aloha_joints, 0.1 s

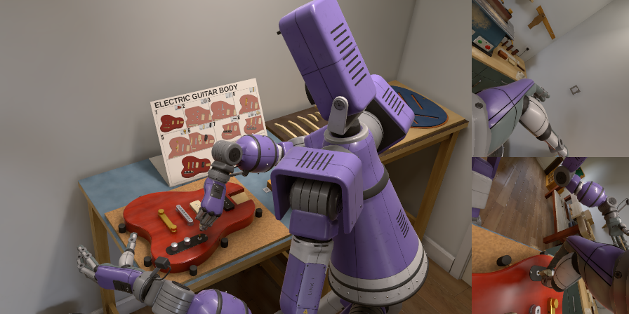R joints 54 20 -53 107 64 -73 -68, 391 77 106, 36 20 -91, -51 86 -1, 4, tips 17 32 124, 16 58 126, 6 44 63, -10 43 56. L joints 6 26 48 115 83 -51 54, 431 432 309, 72 -69 0, -69 -71 12, 96, tips 15 12 123, 21 -106 124, 4 -106 125, -13 -107 122. Torso joints 491. Base. Camera -190 1085 1181, 35 -73 -58, -88 -47 5
[0.097, 0.456, 0.843, 2.005, 1.449, -0.883, 0.948, 1.00, 0.015, 0.012, 0.123, 0.021, -0.106, 0.124, 0.004, -0.106, 0.125, -0.013, -0.107, 0.122, 0.944, 0.351, -0.925, 1.867, 1.124, -1.277, -1.182, 0.04, 0.017, 0.032, 0.124, 0.016, 0.058, 0.126, 0.006, 0.044, 0.063, -0.010, 0.043, 0.056, 0.491, 0.000, 0.000, 0.000]

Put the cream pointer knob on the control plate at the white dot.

[0.097, 0.456, 0.843, 2.005, 1.451, -0.883, 0.947, 1.00, 0.015, 0.012, 0.123, 0.021, -0.106, 0.124, 0.004, -0.106, 0.125, -0.013, -0.107, 0.122, 0.937, 0.321, -0.941, 1.824, 1.112, -1.252, -1.203, 0.00, 0.017, 0.049, 0.118, 0.019, 0.040, 0.119, 0.006, 0.045, 0.063, -0.010, 0.043, 0.056, 0.491, 0.000, 0.000, 0.000]
